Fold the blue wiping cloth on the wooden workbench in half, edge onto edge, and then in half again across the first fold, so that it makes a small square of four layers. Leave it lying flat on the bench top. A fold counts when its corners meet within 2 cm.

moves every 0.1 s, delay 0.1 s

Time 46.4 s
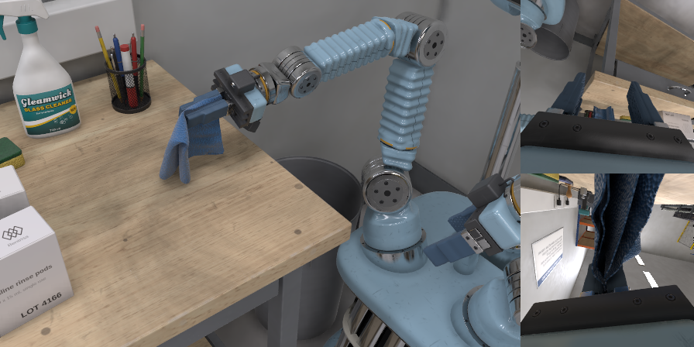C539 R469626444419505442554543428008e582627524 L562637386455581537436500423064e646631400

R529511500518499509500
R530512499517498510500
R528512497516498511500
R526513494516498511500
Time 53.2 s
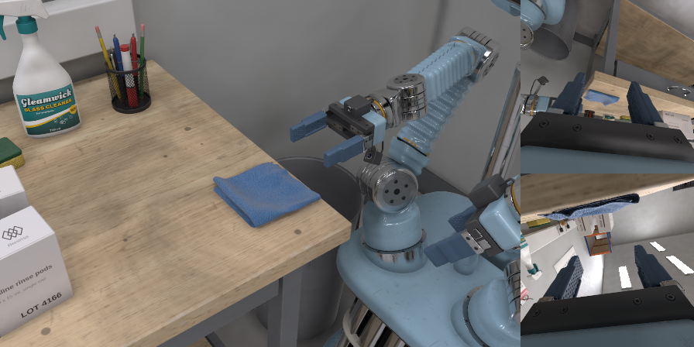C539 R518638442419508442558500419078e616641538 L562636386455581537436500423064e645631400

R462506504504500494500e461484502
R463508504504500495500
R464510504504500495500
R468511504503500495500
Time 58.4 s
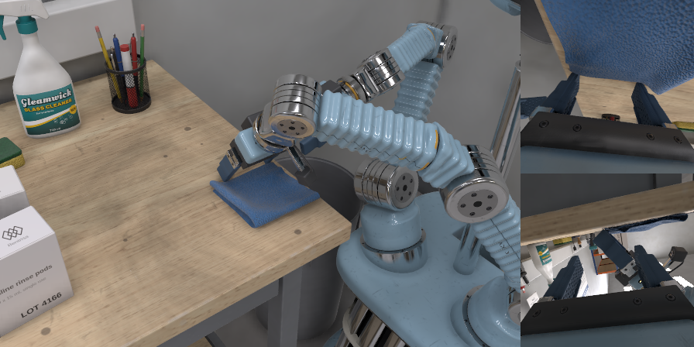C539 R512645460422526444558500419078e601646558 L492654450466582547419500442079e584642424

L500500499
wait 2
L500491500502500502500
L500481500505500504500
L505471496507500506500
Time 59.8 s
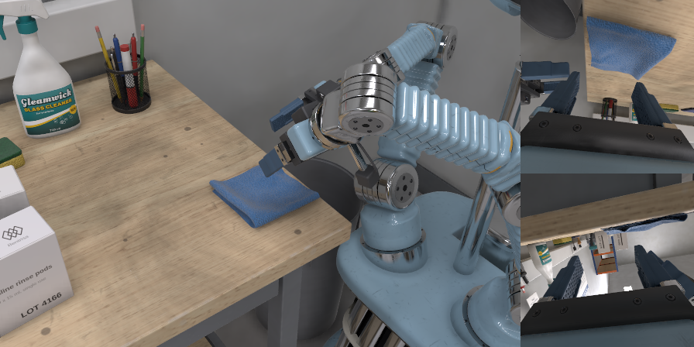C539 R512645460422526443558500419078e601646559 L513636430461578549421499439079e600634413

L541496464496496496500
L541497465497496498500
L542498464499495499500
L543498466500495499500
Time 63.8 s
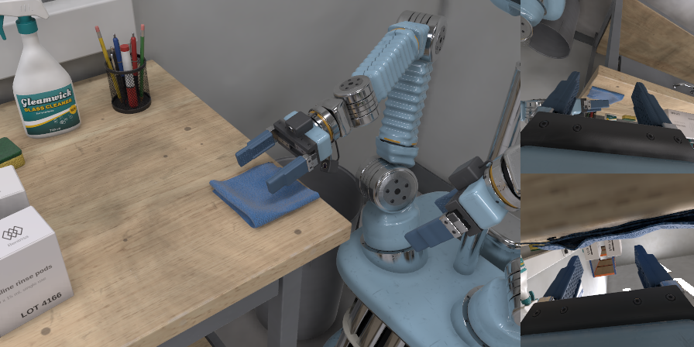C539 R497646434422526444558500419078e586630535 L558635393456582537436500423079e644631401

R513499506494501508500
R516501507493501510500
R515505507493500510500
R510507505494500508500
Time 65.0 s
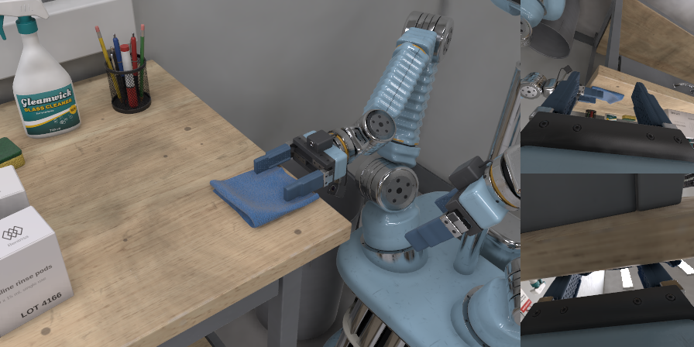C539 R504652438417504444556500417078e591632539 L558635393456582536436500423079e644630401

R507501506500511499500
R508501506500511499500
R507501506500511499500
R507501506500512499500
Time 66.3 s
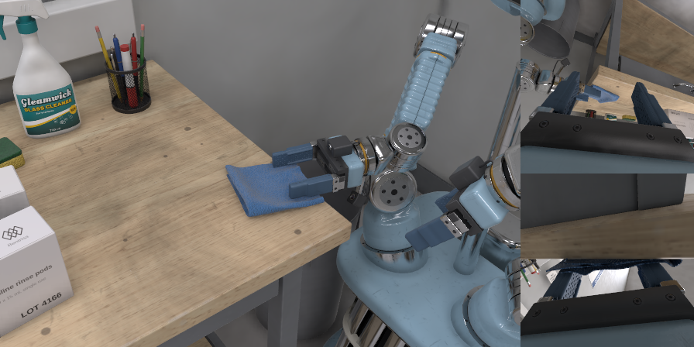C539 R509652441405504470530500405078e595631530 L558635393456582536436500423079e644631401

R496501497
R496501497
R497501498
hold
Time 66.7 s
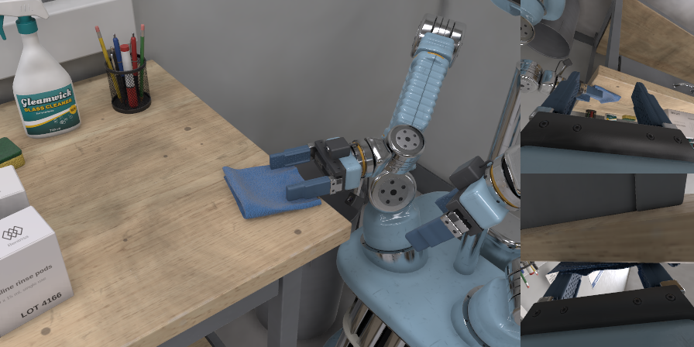C539 R507652439405504470530500405078e594630528 L558635393456582536436500423079e644631401

hold
R497501499499498500500
R494501497500497500500
R493501496500494499500
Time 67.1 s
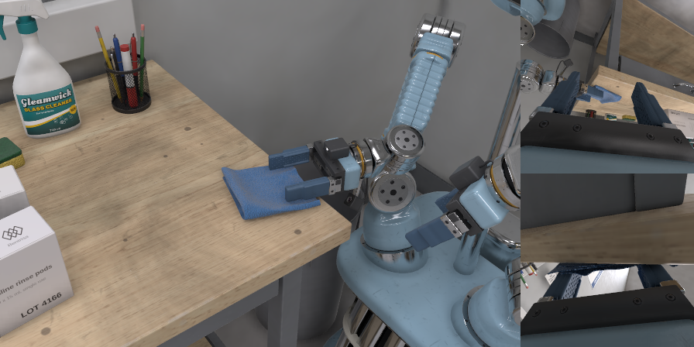C539 R507652439405504469531500405078e593630528 L558635393456582536436500423079e644631401

R493501496500492499500
R493500496499489500500
R492500496499487500500
R493500496499484501500
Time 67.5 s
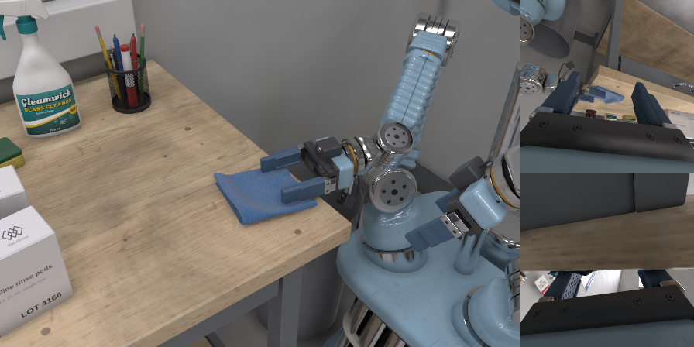C539 R504652437409504459541500409078e591630531 L558635393456582537436500423079e644631401

R495501497499484501500
R498501499499489501500
R499502500499495501500
hold
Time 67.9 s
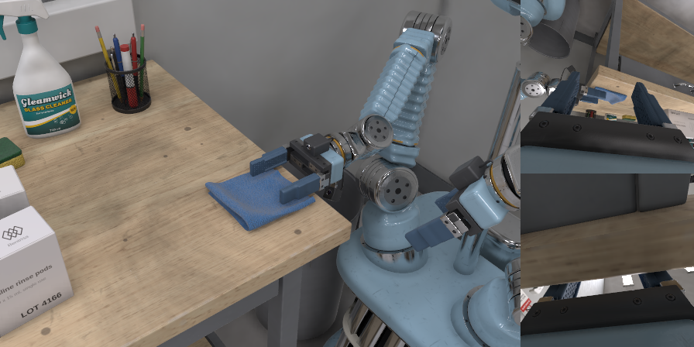C539 R502652435418501442558500418078e589631537 L558635393456582536436500423079e644631401

R500501500
R499496501501500498500
R498490501503500496500
R496487500505500493500
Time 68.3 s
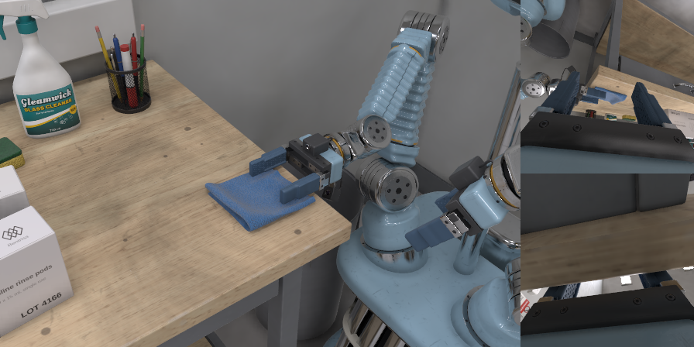C539 R502652435419501442558500419078e588631537 L558635393456582536436500423079e644631401

R495487499507501491500e530500477
R492487497507500491500e519498477
R490488495506499491500e491496492
R488493495506499491500e464494509
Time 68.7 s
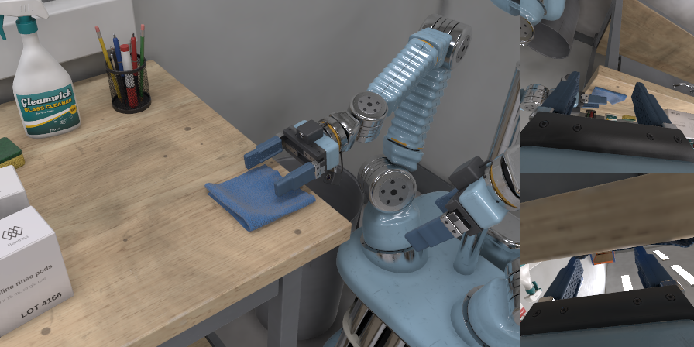C539 R499647435419516443558501418078e598631530 L558635393456582536436500423079e644631401

R492499497505499493500
hold
hold
hold
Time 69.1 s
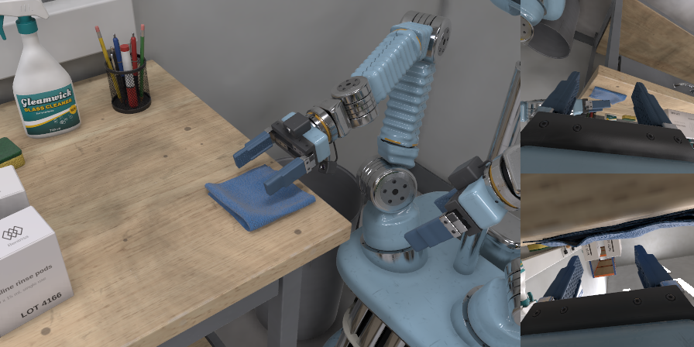C539 R496646433422526443559500419078e587630533 L558635393456582536436500423079e644630401

hold
R509499515
R518498529
R522498536
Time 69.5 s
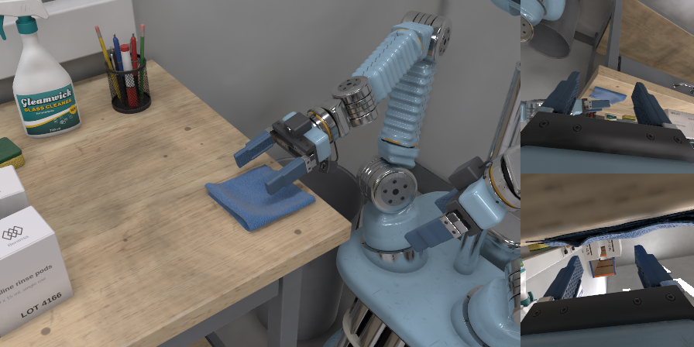C539 R497646435422526444559500419078e589630534 L558635392456582537436500423079e644630401

R521499535
R520499534
R520499534e517522532
R520499534
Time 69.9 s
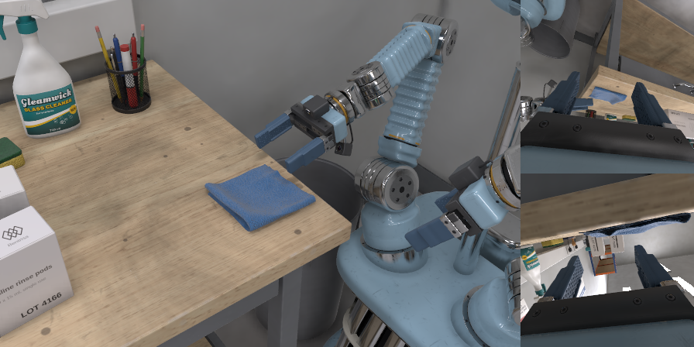C539 R506646449422526443559500419078e597638548 L558635393456582537436500423079e644630401

R520498534
R520499533
R518499530
R512499519
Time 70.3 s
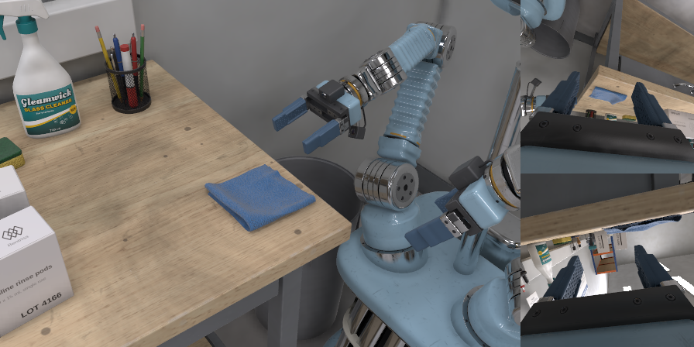C539 R514645462422526443559500419078e602648562 L558635393456582537436500423079e644630401

hold
R501499501
hold
hold
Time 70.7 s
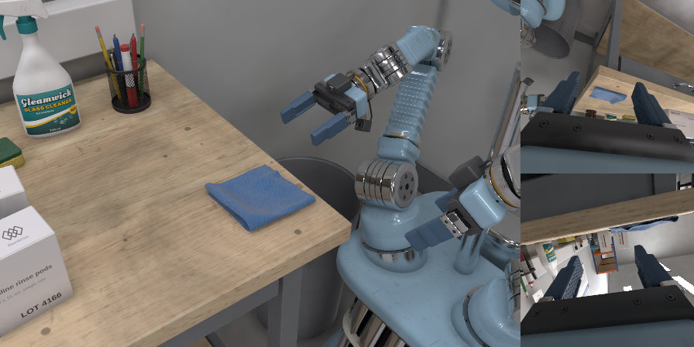C539 R517646467422526443559500419078e602653566 L558635393456582536436500423079e644630401

hold
hold
hold
hold
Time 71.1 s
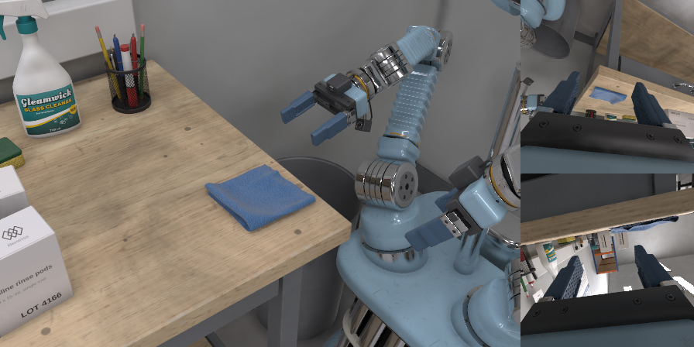C539 R517646467422526444559500419078e602653566 L558635393456582536436500423079e644630401

hold
hold
hold
hold
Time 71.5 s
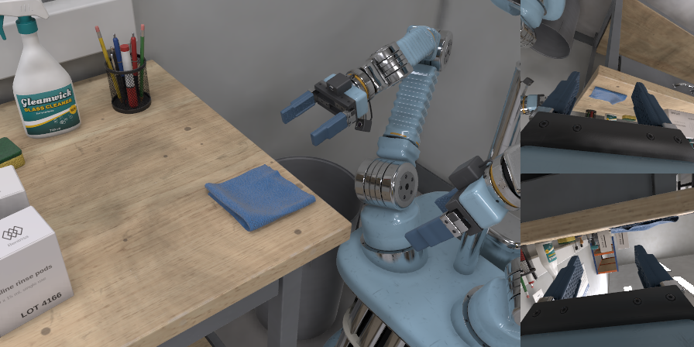C539 R517646467422526444559500419078e602653566 L558635393456582536436500423079e644630401

done
